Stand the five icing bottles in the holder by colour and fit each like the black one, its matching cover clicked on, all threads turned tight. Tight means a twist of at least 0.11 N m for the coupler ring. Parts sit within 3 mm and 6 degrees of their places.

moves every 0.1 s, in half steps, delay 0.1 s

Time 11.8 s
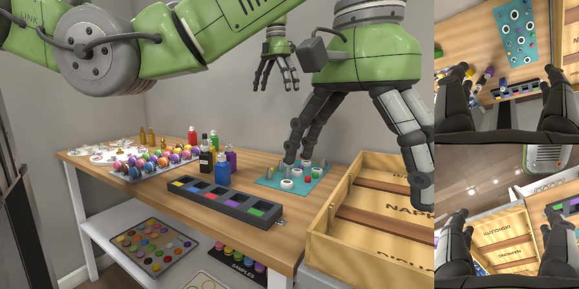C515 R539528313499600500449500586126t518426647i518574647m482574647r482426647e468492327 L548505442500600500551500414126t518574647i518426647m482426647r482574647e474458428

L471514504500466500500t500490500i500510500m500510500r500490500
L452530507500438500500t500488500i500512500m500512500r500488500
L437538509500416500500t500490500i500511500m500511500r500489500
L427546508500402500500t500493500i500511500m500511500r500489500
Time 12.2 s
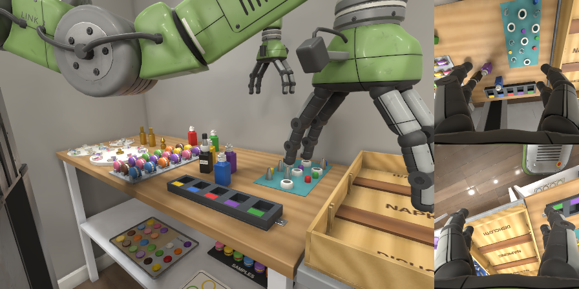C515 R539528313499600500449500586126t518426647i518574647m482574647r482426647e468492327 L542510443500600500575500434111t518563647i518437647m482437647r482563647e467468428

L425548507500396500500t500494500i500511500m500511500r500489500e440564499
L426550510499394502500t500495500i500511500m500511500r500489500e438554498
L426554510499394502500t500494500i500511500m500511500r500489500e436548497
L426560510499396502500t500493500i500511500m500511500r500489500e434554494
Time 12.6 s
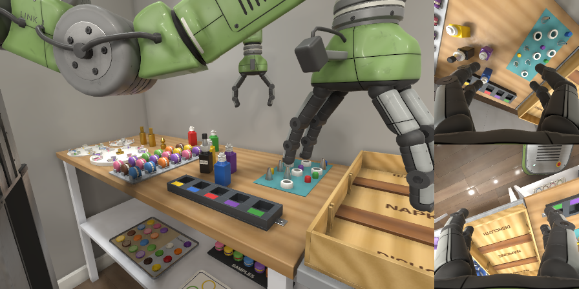C515 R539528314499600500449500586126t518426647i518574647m482574647r482426647e468492327 L527520445501600500600499502090t518556647i518449647m482449647r482551647e453481427

L427568508499398502500t500492500i500504500m500504500r500496500
L436576508499408502500t500492500i500505500m500505500r500495500
L447580507501426503500t500491500
L466568505502452501500t500498500i500509499m500509499r500491499
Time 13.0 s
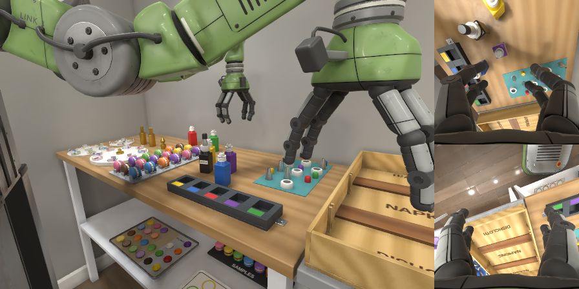C515 R539528314500600500449500586126t518426647i518574647m482574647r482426647e468492327 L514534446500600500576500565073t518546647i518457647m482457647r482543647e441495426

L483550503500476500500t500483497i500531493m500531493r500469493
L493528501t500499500i500500499m500500499r500500499
L496512498t500499500i500493501m500493501r500507501
hold
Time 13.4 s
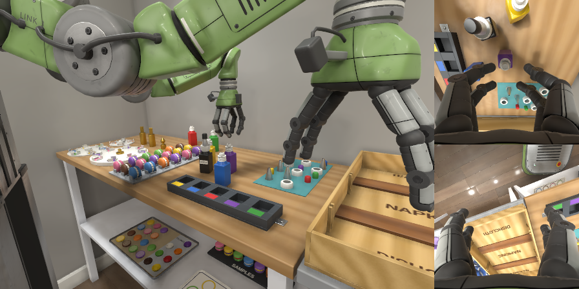C515 R539528314499600500449500586126t518426647i518574647m482574647r482426647e468492327 L511544447500600500564500576049t518537646i518472645m482472645r482528645e439500425

hold
L497498501
hold
hold
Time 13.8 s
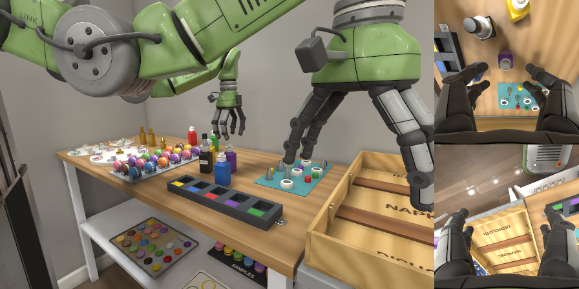C515 R539528314500600500449500586126t518426647i518574647m482574647r482426647e468492327 L511544446500600500565500576064t518540647i518460647m482460647r482540647e439500425

hold
hold
L496498500
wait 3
L496510500500498500500t500495500i500505500m500505500r500495500
L491524500500496500500
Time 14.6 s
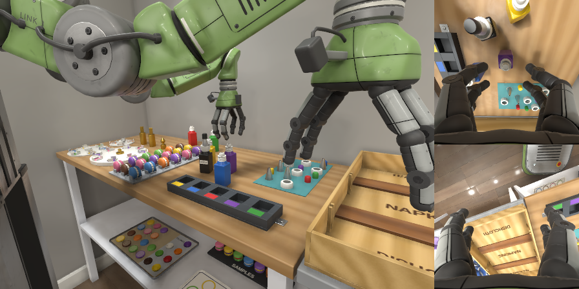C515 R539528314500600500449500586126t518426647i518574647m482574647r482426647e468492327 L510544446500600500565500576064t518540647i518460647m482460647r482540647e439501425

L489542499500494500500t500495500i500505500m500505500r500495500
L489552499500494500500t500495500i500505500m500505500r500495500
L494556499t500495500i500505500m500505500r500495500
L496554500t500495500i500505500m500505500r500495500
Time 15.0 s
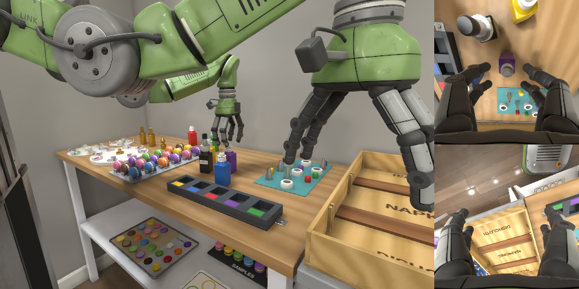C515 R539528314500600500449500586126t518426647i518574647m482574647r482426647e468492327 L509553446500600500562500579052t518533647i518466647m482466647r482534647e436506424

L498546499t500495500i500505500m500505500r500495500
L497536501t500495500i500505500m500505500r500495500
L497522501t500495500i500505500m500505500r500495500
L497514501t500499500i500505500m500505500r500495500
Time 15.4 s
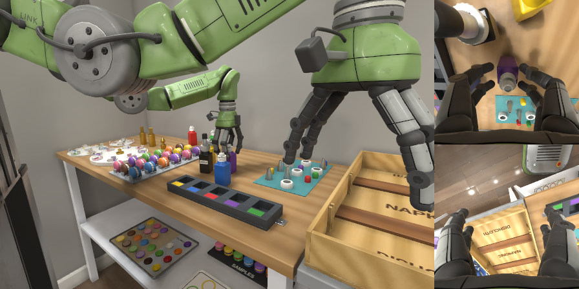C515 R539528314500600500449500586126t518426647i518574647m482574647r482426647e468492327 L509562446500600500562500579040t518527647i518472647m482472647r482529647e436509424

Lt500501500i500505500m500505500r500495500
Lt500497499i500504499m500504499r500496499
Lt500491498i500511497m500511497r500488497
Lt500485496i500518494m500519494r500481494
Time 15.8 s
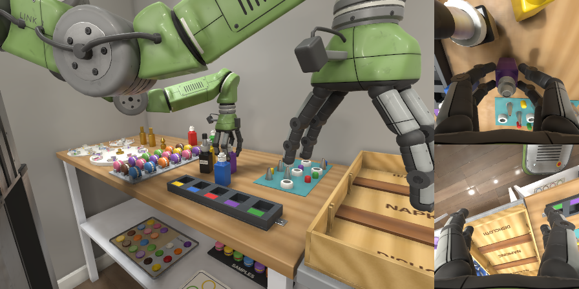C515 R539528314500600500449500586126t518426647i518574647m482574647r482426647e468492327 L509563446500600500562500579036t518526647i518474647m482474647r482527647e436509424

L498500499t500485496i500520493m500521493r500479493
Li500520493
hold
Lt500488496
L497496501
L497482501
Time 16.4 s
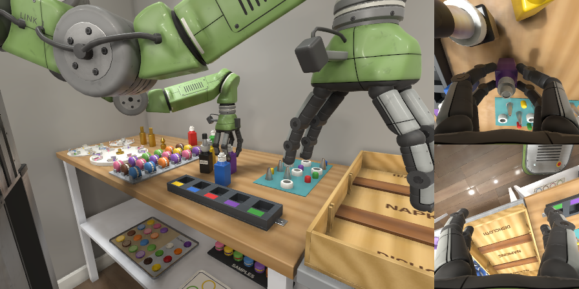C515 R539528314500600500449500586126t518426647i518574647m482574647r482426647e468492327 L509563446500600500562500579032t519523646i518476646m482475646r482525646e435509424

L497460501
L498424499
L498396495
L501382476
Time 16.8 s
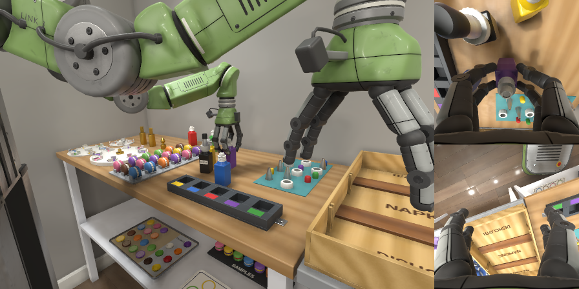C515 R539528314499600500449500586126t518426647i518574647m482574647r482426647e468492327 L509552446500600500562500579032t519523646i518476646m482475646r482525646e437504424

L500390451
L503414419
L502440394499502502500
L504468377
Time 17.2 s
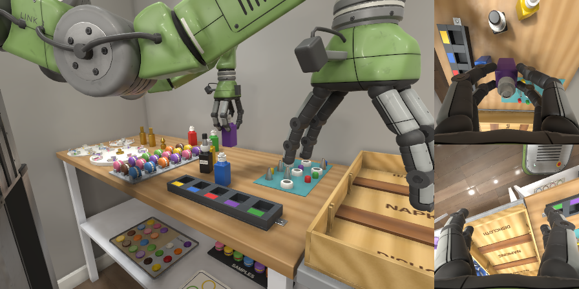C515 R539528314499600500449500586126t518426647i518574647m482574647r482426647e468492327 L510533434500600501562499579032t519523646i518476646m482475646r482525646e438495420

L504486372
L502504371497502501500
L503514374
L504530377498502499500
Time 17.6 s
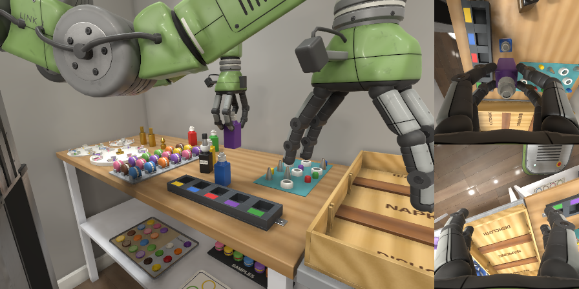C515 R539528313499600500449500586126t518426647i518574647m482574647r482426647e468492327 L511531408499600500563500578032t519523646i518476646m482475646r482525646e439496411

L502548385
L500568406498502499500
L500578433
L498570463
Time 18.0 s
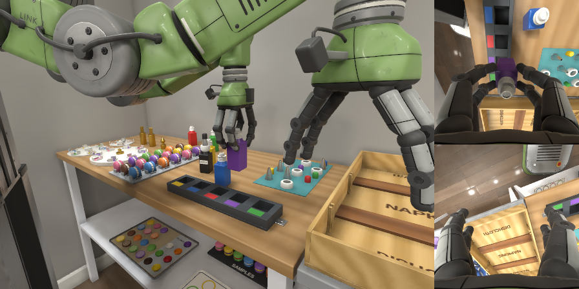C515 R539528313500600500449500586126t518426647i518574647m482574647r482426647e468492327 L512542386499600501564500577032t519523646i518476646m482475646r482525646e441505404

L498550486
L498526499
L498512504
hold
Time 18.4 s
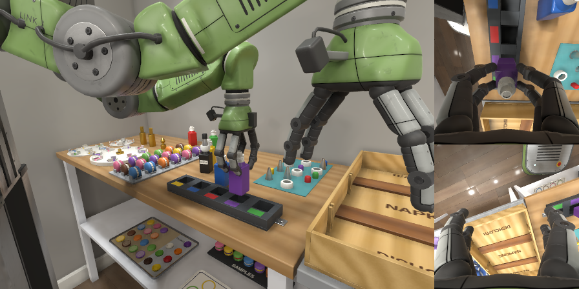C515 R539528314500600500449500586126t518426647i518574647m482574647r482426647e468492327 L512552383500600500564500577032t519523646i518476646m482475646r482525646e440509404

hold
hold
L498508504
L497518505
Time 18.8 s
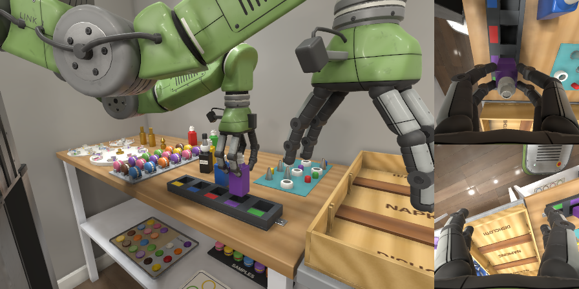C515 R539528313499600500449500586126t518426647i518574647m482574647r482426647e468492327 L512553383500600500564500577032t519523646i518476646m482475646r482525646e440509404

L497528505
L498530504501500498500
L497530501
L497526501
